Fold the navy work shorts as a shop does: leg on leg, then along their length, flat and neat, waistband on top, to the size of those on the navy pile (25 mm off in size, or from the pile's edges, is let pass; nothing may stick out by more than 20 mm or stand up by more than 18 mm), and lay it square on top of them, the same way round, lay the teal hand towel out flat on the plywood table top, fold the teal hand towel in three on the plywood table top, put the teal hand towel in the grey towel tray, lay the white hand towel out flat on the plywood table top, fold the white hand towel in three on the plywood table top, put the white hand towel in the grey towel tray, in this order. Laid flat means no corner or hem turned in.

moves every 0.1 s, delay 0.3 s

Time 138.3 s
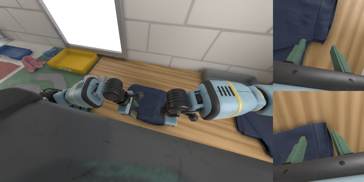C555 R542627290509599505478507403057e611550274 L503625301541591496478506403057e405591299 E515555

R501518500 L505516499
R501510500 L502509500
L500503500
hold
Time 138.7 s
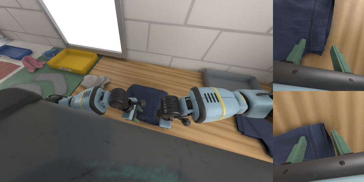C555 R540636290511599506473508404057e607556276 L508636298547588495474508404057e406597294 E515555

hold
R500500500 L500500500
R500501500 L501501500
R500502500 L501502500
R500503500 L501503500
R500503500 L502503500
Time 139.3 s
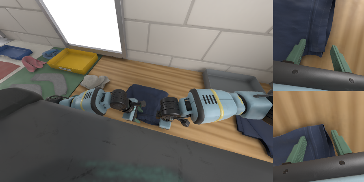C555 R540638290510599506473508404057e607558276 L509637298547588495474509404057e407598294 E515555

R501503500 L502502499
R501503500 L501502499
R500503500 L501503500
R500502500500500500493 L501503500500500500494
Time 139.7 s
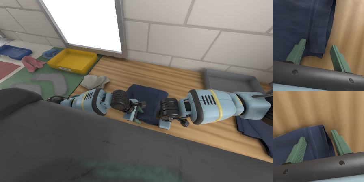C555 R540639290510599506474508404057e607558275 L509638298547588495474509404057e407598293 E515555

R500501501 L501501501501500500500
R501501503501500499488 L501500503501500500490
R501501503 L501500503501500499500
R501501503501500500493 L501501503501500499494
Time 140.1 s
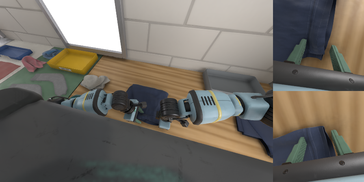C555 R541640290511599506473508404051e607559275 L510639298547588495474509404051e408599293 E515555

R501502503501500500500 L502502503501500500500
R501503504501500500495 L503503503501500500495
R501503504501500500500 L502503503501500500500
R501503503501500500494 L502503503501500500494
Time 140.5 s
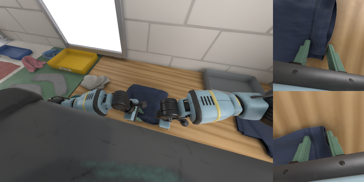C555 R541640291511599507474510404038e607559275 L510640299548588497474510404038e408599293 E515555

R501503503501500499500 L502502504501500500500
R502503503501500499494 L502502503501500500494
R502502504502500500500 L502502503501500500500
R502502503501500500494 L501502503501500500494
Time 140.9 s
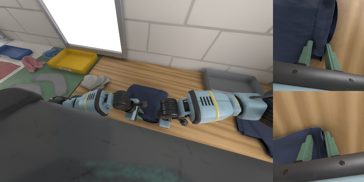C555 R542642293511599509474511404027e607560275 L511640301548588498474512404027e409599293 E515555

R501502503501500500500 L501502504501500499500
R501502504501500499492 L501503504501500499492
R502502505501500499492 L501503505502499500492
R502503505 L501503505501499501494
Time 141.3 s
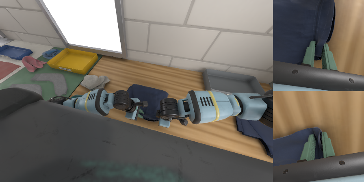C555 R542642294512599511474513404016e607560276 L512640302548588499474513404016e409599294 E515555

R502503503501500500500 L501503504501500501494
R501502502 L500503502500500500495
R501502501 L499503501500500500495
L499503501500500501495
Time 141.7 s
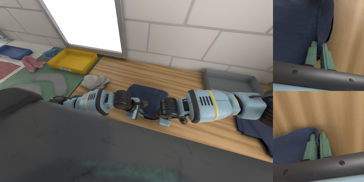C555 R542641296513598512474515405008e607559276 L512640303549587501474516405010e409599294 E515555

L500503501500500501500
hold
hold
R501498500499500500500 L499499501499500501500
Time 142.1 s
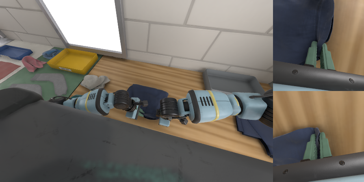C555 R542641296512598513474516405008e607559276 L512640304549587501474516405009e409599294 E515555

R500493500498501500500 L499494501498500501500
R499489500497501501495 L498489501496500501500
R498486499496501501500 L497486500496501501500
R496486497496502501500 L497487499496502501500
R494488496497502501500 L495489498497503501500
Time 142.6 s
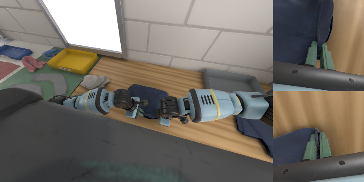C555 R542639295512599511473514405006e607559275 L512638303548588499474514404009e409599294 E515555

R491491494498503500500 L492491498498504501500
R488493493499505500500 L490493497499504500500
R487497493500505500500 L489497498500504500500
R489502494500504500500 L490502498500504500500
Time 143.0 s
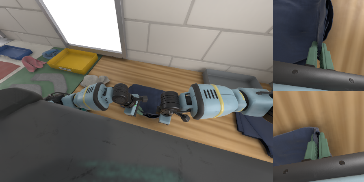C555 R540634294511599506471509405005e607556276 L510633303547588494471509405007e409596297 E515555

R491509494500503500500 L492508498500504500500
R492513496500503500500 L494512498500503500500
R494513497500503500500 L495513499500502500500
R496510498 L496511500500502500500
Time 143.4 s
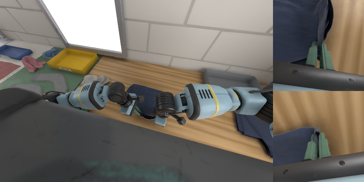C555 R535633291511599504465508407005e603557278 L506633302546588491465508407007e405594297 E515555

R498506499 L498506500
hold
hold
hold
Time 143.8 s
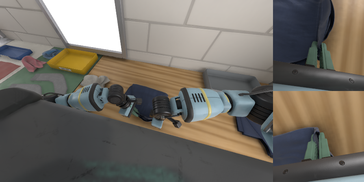C555 R533638290512599504462508408005e601561279 L504637302546588489462509408007e403594295 E515555

R499501498499501501511 L499501497498500502508
R499501496497501503529 L498501495496500503527
R499500496495500504500 L498500496496500504500
R498497497495500504500 L497496498496500504500
R499486498 L494485501497500503500
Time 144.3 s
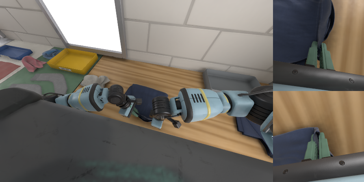C555 R533639290511599504461508408005e601561279 L504638301545588488462507408015e403594295 E515555

R499476501499500501520 L491475505499500501497
R500474505 L492475508
R502482507500500500483e501485502 L495483511500500500485
R505493515 L503494517
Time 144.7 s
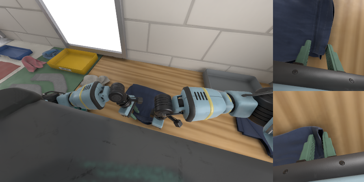C555 R532636288506600498461500408026e603561278 L502635300541590483462500408034e404593297 E515555

R508503522500500500481 L508503522
R507512517 L510511515
R504517508 L509515505
R501518501 L507517499
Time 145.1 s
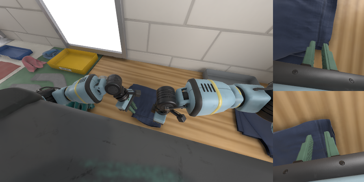C555 R533629293506600498461500408020e604555279 L501628306541590483462500408016e404589300 E515555

R500515500 L504515499
R500509500 L502509499
R500504500
hold
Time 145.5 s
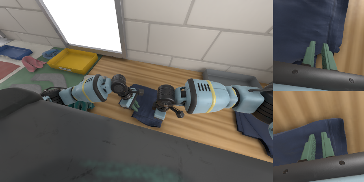C555 R535635297506600498461500408015e604558278 L504633309540590483462500408016e408592300 E515555

hold
hold
R500501500 L501501500
R500502500 L501502500
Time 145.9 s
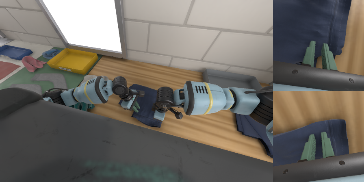C555 R535637297506600498461500408015e603560278 L505636309541590483462500408016e408592299 E515555

R501503500 L502503499
R501503500 L501503499
R500503500 L501503499
R500503500 L501503500
R500503500 L502503499
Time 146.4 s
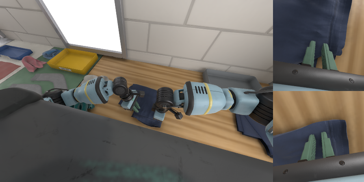C555 R535638297506600498461500408015e603560278 L505636309540590483462500408016e409593299 E515555

R500503499500500500509 L501503499500500500507
R499503498 L500503497
R498503496500500500513 L500503496500500500509
R498503495 L499503495
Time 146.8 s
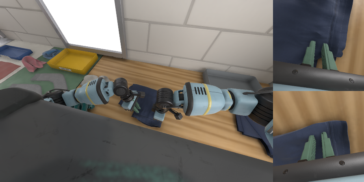C555 R535639297506600498461500408015e603561277 L506638309541590483462500408016e409593299 E515555

R498503495500500500509 L499503495500500500508
R498503495 L499503494
R498503495499500500508 L499503495500500500509
R498503495 L499503495
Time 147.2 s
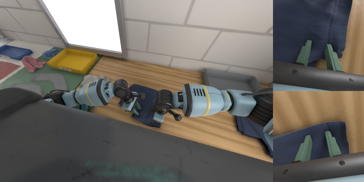C555 R535640296506600498461500408032e603562277 L506639307541590483462500408032e409594298 E515555

R498503495500500500509 L499502495499500500509
R498502495 L498502494
R499502495500500500509 L498502496500500501508
R499503494 L499503495
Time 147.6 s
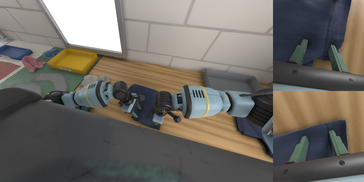C555 R534641294506600497461500408048e602563277 L505640305541590484462501408049e408595298 E515555

R499502495500500500509 L499503496500500500509
R498502495 L498503495
R498502496499500499508 L498502495499500500509
R498502495 L498503494
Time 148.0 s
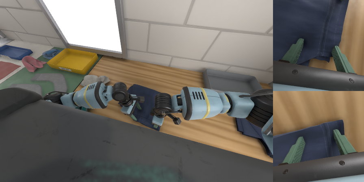C555 R533641292506600498461500408066e602563277 L505640303540590484462500408066e407595297 E515555

R499503495 L498503496
hold
hold
R500502498 L500503498
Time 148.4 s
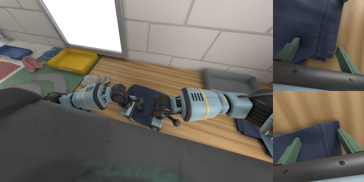C555 R532641290507600498461501408083e602564278 L504640301541590484462501408084e406595296 E515555

hold
hold
R500494498 L497494499
R500485498 L493485500498500502500
R500476500499500501500 L490477503
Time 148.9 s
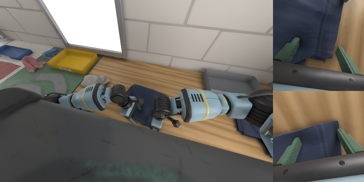C555 R532642290507600498461501408083e602564278 L504640301541590484462501408084e406595296 E515555

R500472500499500501497 L487472504499501501497
R501474501498500499500 L485475506499501500500
R503478502498500498496 L486479508
R506481505498500497500 L486482511499500499500
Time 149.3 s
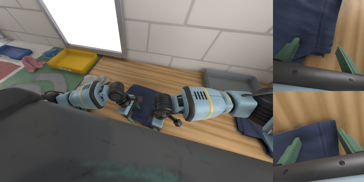C555 R532637289507600497461500408083e603561278 L502636301540590483462499408084e404593297 E515555

R509481507499500497500 L487482514499500499495
R512482509499500496500 L488484518499500499500
R515483511498500496495 L488485522
R518485514498500497500 L488486526500500499500
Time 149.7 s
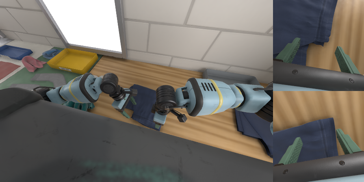C555 R533626290508600495461499408078e604555278 L495624304540590482461499408081e399587298 E515555

R521486516499500497497 L488487529500500499495
R523487518499500497500 L489489532499500499500
R525488520498500497500 L489490535499500499497
R528490522498500497500 L489491539499500499500
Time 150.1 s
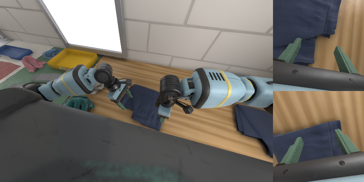C555 R540618295514599493461499408073e606550278 L490618314542589481461499408076e395582299 E515555

R531491524499500497495 L489492541500500499500
R533493525499500497500e507490495 L490494543500500499500
R533495526499500496500 L490496545500500499497
R528497522499500497500 L491498538500500499500
